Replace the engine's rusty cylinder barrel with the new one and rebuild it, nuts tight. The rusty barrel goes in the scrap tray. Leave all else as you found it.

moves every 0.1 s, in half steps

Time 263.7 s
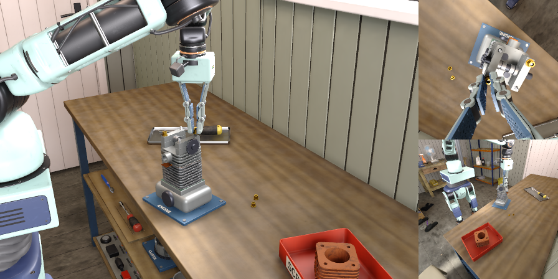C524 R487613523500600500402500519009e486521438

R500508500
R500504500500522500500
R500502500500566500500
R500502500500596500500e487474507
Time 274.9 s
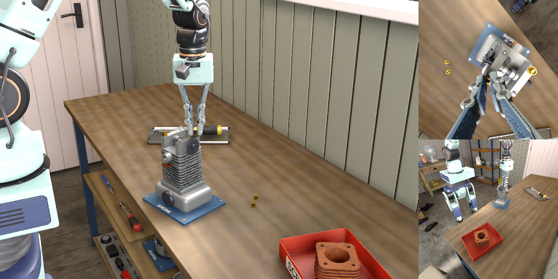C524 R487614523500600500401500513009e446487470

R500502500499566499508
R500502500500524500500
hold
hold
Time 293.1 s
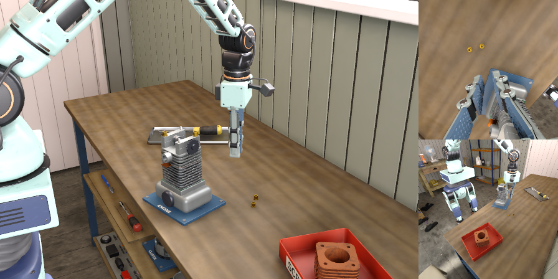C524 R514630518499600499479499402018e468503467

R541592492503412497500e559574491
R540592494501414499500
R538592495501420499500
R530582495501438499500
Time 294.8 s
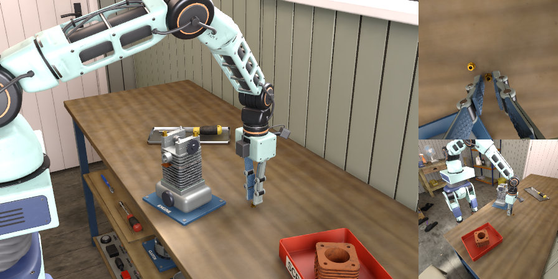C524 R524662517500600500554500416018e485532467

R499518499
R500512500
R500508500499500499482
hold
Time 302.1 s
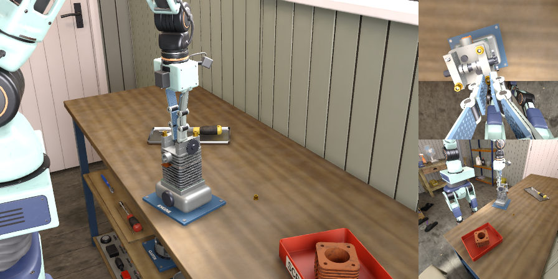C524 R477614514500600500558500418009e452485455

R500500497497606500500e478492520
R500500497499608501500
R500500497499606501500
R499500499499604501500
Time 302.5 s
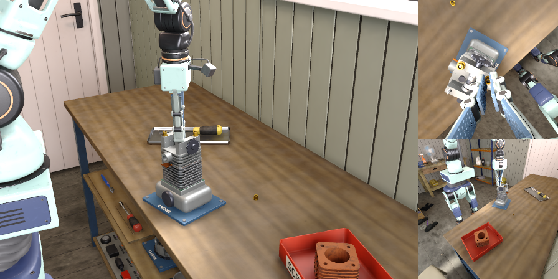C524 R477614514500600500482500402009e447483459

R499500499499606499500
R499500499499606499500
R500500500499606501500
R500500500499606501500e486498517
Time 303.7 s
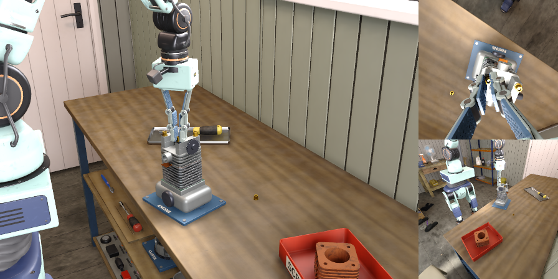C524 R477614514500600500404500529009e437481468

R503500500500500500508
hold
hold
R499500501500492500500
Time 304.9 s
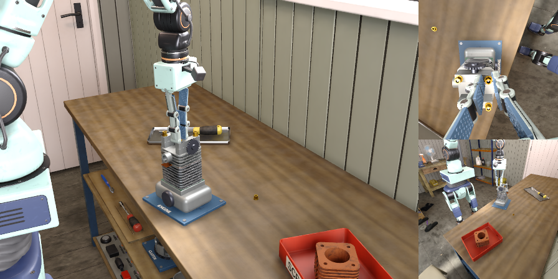C524 R477614514500600500454500411017e445482461

R500500500501388499500e526508476
R500500500501390499500
R500500500500390500500
R500500500500390500500
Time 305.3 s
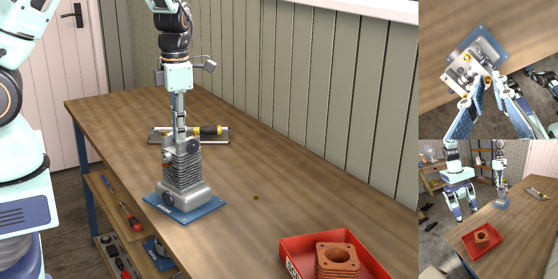C524 R477614514500600500536500407017e450484456

R500500500500388500500
R499500499500388500500
R500500500500390500500e533518471
R500500500500390500500
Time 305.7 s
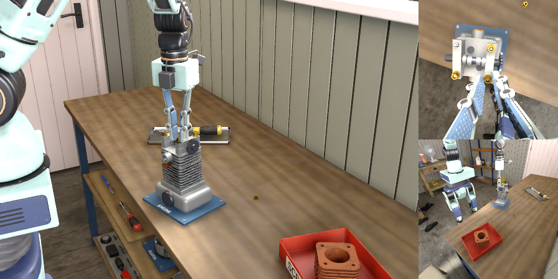C524 R477614514500600500593499464017e456487451

R501500501500390500500
R499500501500390500500
R500500500500388500500
R500500500501388501500e538530467
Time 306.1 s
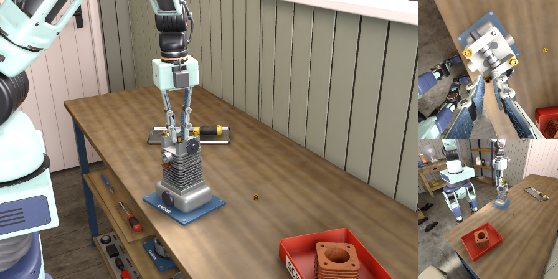C524 R477614514500600500589500545017e463491446

R500500500501388501500
R500500500501390499500
R500500500501390499500e534534474
R500500500500388500500
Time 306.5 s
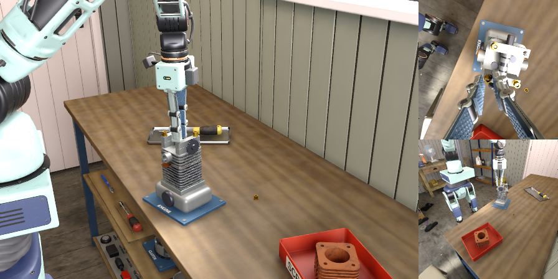C524 R477614514500600500526500597017e471499439

R501502499500390500500
R500502500501390499500
R499500501501390499500e531540480
R500500500500388500500
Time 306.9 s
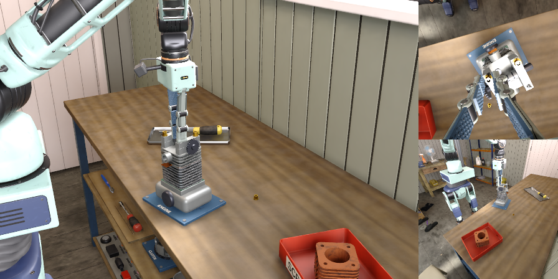C524 R477614514500600500446500584017e478507435

R500500500500388500500
R500500500500396500500
R500500500500436500500e514526491
R500500500500478500500
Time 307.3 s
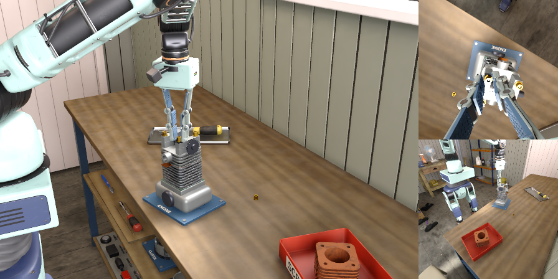C524 R477614514500600500405500530017e482514432

R500500500500496500500
R499500499500500500483
hold
hold
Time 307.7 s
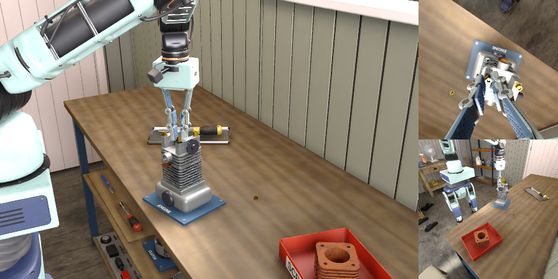C524 R477614514500600500404500528010e482514432

hold
hold
hold
R501500501500508500500
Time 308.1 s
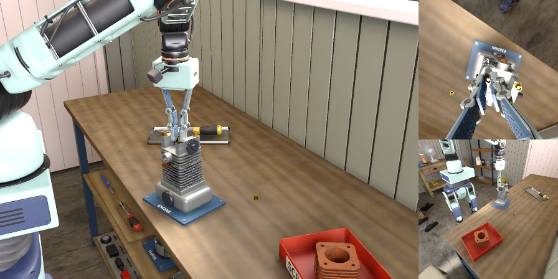C524 R477614514500600500404500529009e482514432

R501500501500546500500
R501500501500588500500
R501500501500608500500e478464514
R501500501500612500500
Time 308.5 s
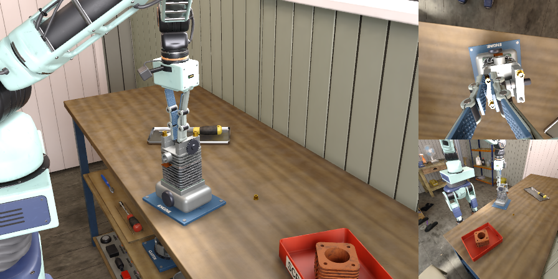C524 R477614514500600500433499574009e479509434

R501500501500612500500
R501500501497612500500e472462523
R503500500497614500500
R503500500500612500500
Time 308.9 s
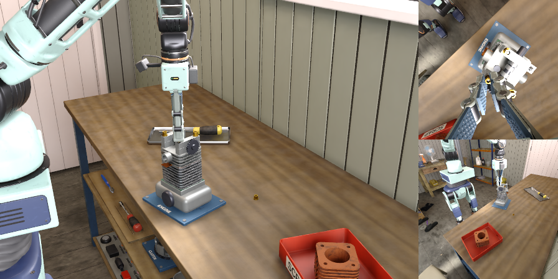C524 R477614514500600500510500600009e473500438

R503500500500612500500
R503500500497614500500e468468527
R501500499497612500500
R501502499499612499500
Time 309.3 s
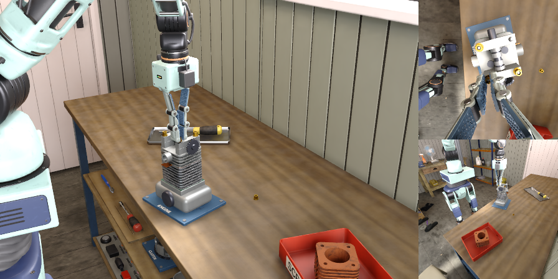C524 R477614514500600500581500559009e465493444

R501502499499612499500
R501502499499612501500e469480526
R501502499499610501500
R501502499497612500500
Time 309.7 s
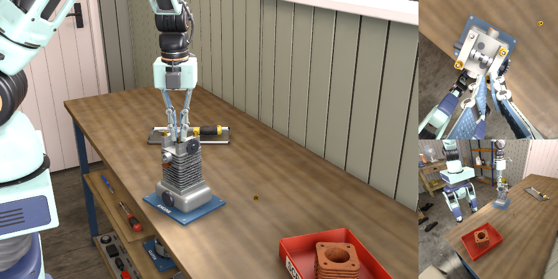C524 R477614514500600501598500479009e458488449

R501502499497612500500
R501502499499612501500e474486524
R501502499500610500500
R501502499497610500500
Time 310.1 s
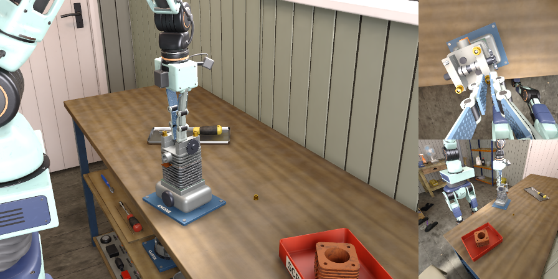C524 R477614514500600500550500413009e451485455

R501502499497612500500
R501502499499612499500e478492520
R500502500500612500500
R500502500500612500500
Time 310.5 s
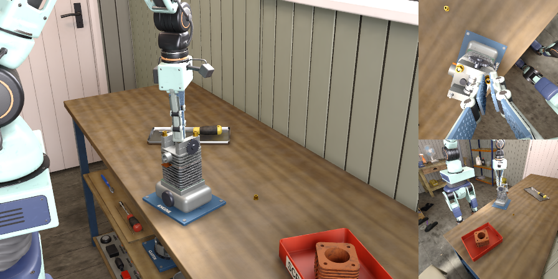C524 R477614514500600500469500405009e446483460

R500502500499612499500
R500502500497610500500
R501502499499610501500
R501502499500610500500
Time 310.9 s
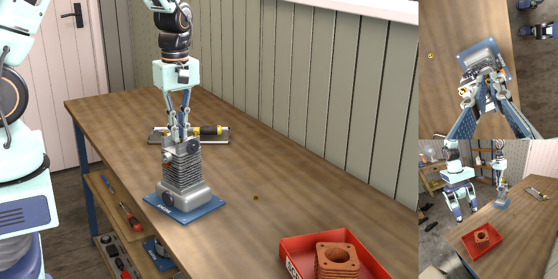C524 R477614514499600500409499459009e441482465

R501502499499612499500e483498517
R503502500499604499510
R503502500500566500508
R503502500500524500500
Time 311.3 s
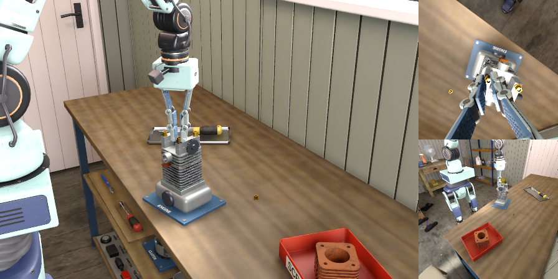C524 R477614514500600501404500528015e438481468

R500502500
hold
hold
hold
hold
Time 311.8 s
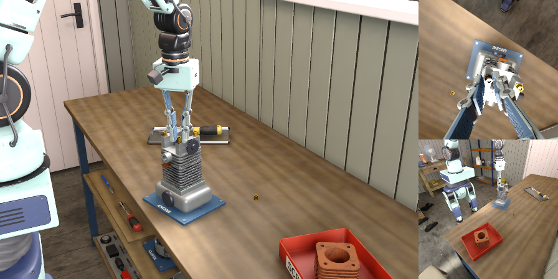C524 R477615514500600500404500529017e438481468

R500500500500452500500
R500500500500406500500
R500500500500390500500
R500500500500390500500
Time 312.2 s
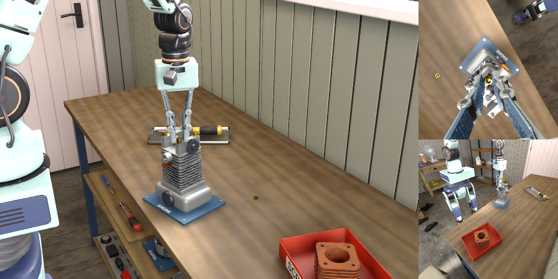C524 R477614514500600500403500475017e440482466

R499500501500388500500
R500500500500390500500e525506477
R500500500500390500500
R500500500501388501500
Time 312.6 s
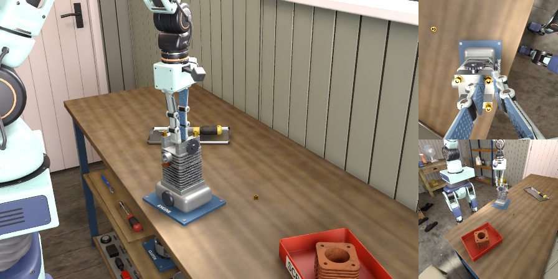C524 R477614514500600499454499411017e445483461

R500500500501390501500
R500500500500390500500
R500500500501390499500
R500500500500388500500e529510473
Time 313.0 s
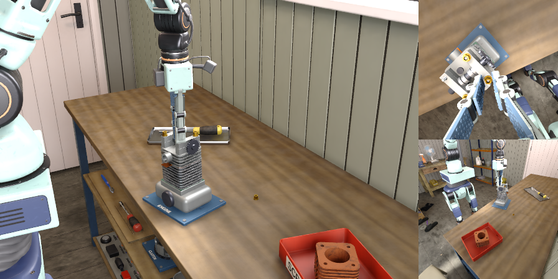C524 R477614514500600500535500406017e450484457

R500500500500388500500
R500500500501388501500
R500500500500388500500
R500500500500390500500e532520473
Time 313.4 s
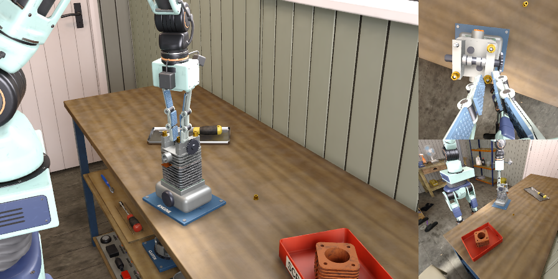C524 R477614514500600500593500464017e456487451

R500500500500390500500
R500500500500390500500
R500500500500388500500
R500500500503388500500e538530470
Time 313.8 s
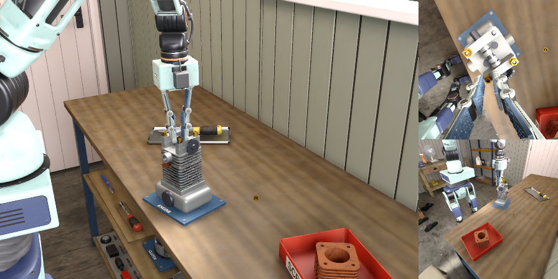C524 R477614514500600499589500545017e463492446

R500500500503388500500
R500500500500390500500
R499500501500390500500
R500500500500388500500e535538473
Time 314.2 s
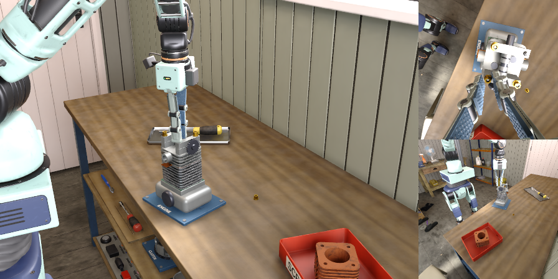C524 R477614514500600500526500596017e471499440

R501500499501390499500
R500502500501390499500
R499502501500390500500e531542483
R500500500500388500500
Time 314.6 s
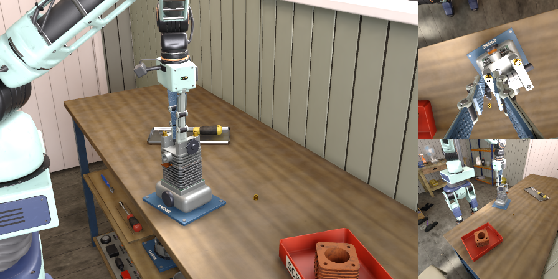C524 R477614514500600500447500585017e478507435

R501500499500388500500
R499500499500396500500
R499500501500436500500e515526490
R501500501500478500500
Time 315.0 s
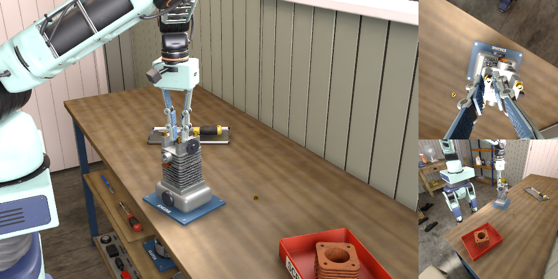C524 R477614514500600500405500530017e482514432

hold
R500500500500500500483
hold
hold
hold
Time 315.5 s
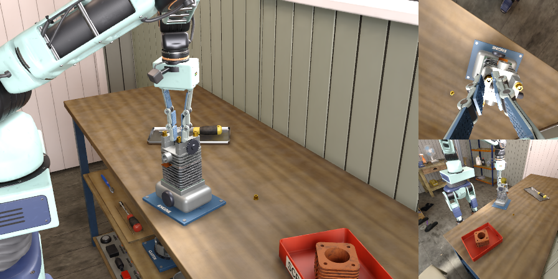C524 R477614514500600500404500529017e483515432

hold
hold
hold
hold
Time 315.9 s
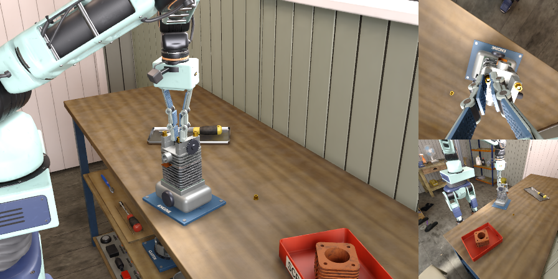C524 R477614514499600500404500529009e483515432

R501500499500508500500
R501500499500546500500
R501500499500588500500
R500500500500608500500e476462516
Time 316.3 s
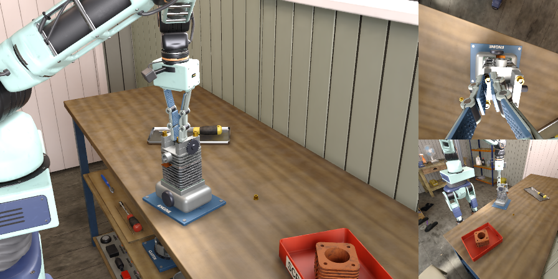C524 R477614514500600500419499558009e480511433

R500500500499614501500
R500500500499612501500
R500500500497610500500e472462523
R500500500497610500500
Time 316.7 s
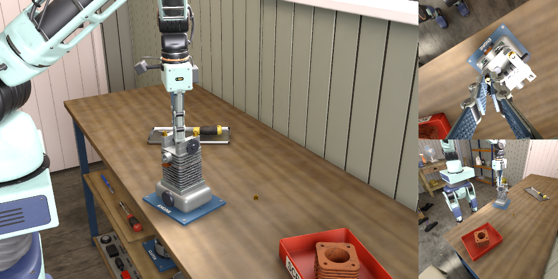C524 R477614514500600501490499599009e474503437

R500500500497612500500
R500500500499612499500e468466525
R500502500500610500500
R500502500499610501500
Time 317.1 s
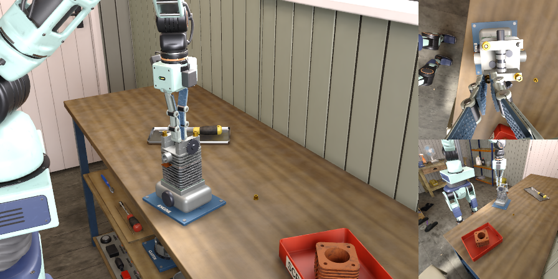C524 R477614514500600501567499574009e468495442

R500502500499610501500
R500502500497612500500
R500502500497612500500
R500502500499610501500e471482524
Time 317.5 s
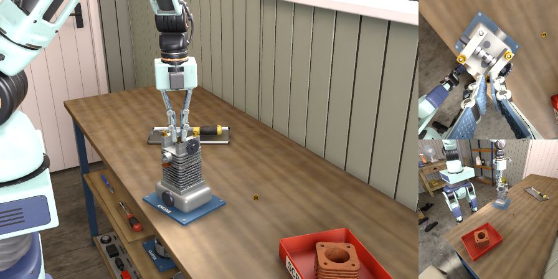C524 R477614514500600500600500499009e460489449

R500502500500610500500
R500502500499612499500
R501502499497610500500
R503502500499610501500e478490523
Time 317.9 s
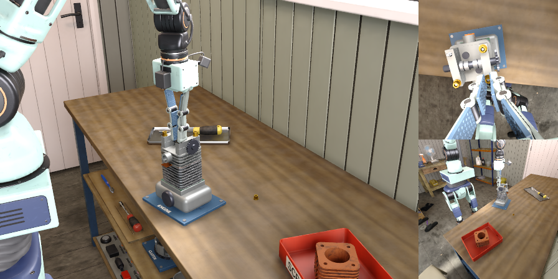C524 R477614514500600500566500425009e453485454

R501502499500610500500
R501502499499612499500
R501502499497612500500
R501502499499612501500e481494520
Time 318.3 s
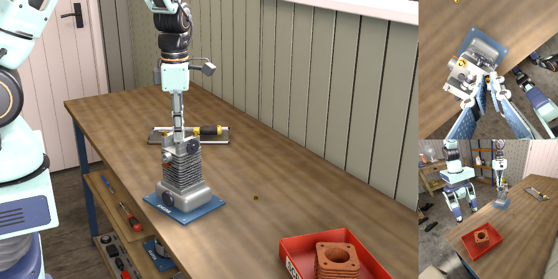C524 R477614514500600500489500401009e447483459

R501502499500610500500
R501502499499610499500
R501502499497612500500
R501502499497612500500
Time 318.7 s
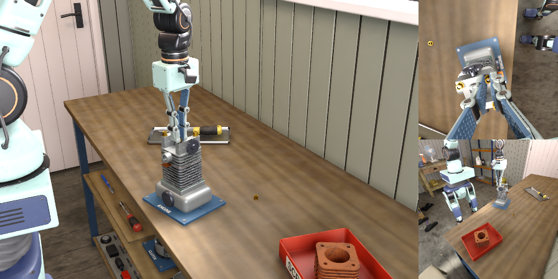C524 R477614514499600500419500442009e442482464

R501502499499612499500e483498517
R501502499499610499500
R501502499499602501510
R501502499500564500508
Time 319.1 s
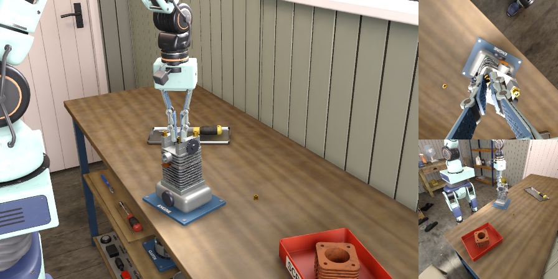C524 R477614514499600500402499519011e438481467

R503502500499524499500
R500500500
hold
hold
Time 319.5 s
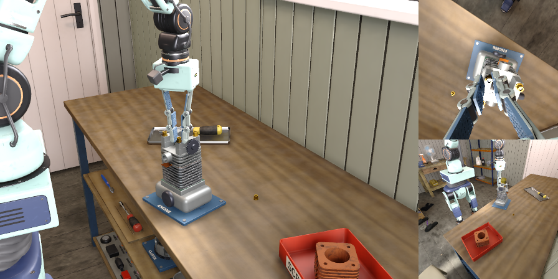C524 R477615514500600500404500529017e438481468

hold
hold
R499500501500454500500
R499500501500408500500
R501500499500390500500
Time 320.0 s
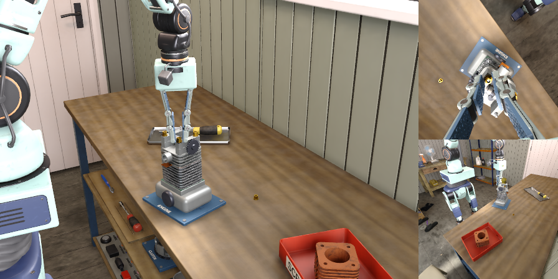C524 R477615514500600500401500486017e439482467

R501500499501388501500
R500500500501388501500
R500500500500390500500e526506476
R500500500500390500500
